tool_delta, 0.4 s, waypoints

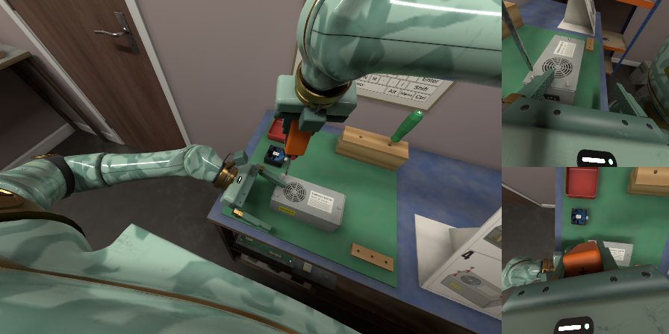R 96 272 281, 3 94 34, 100 1 -10, 42. L 57 443 192, 85 39 -34, -39 5 -92, 110. Base. Camera 1346, 0 83 56, 100 0 0

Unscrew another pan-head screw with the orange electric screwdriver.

R466571484497500509490 L493502502498497495500 B500500500
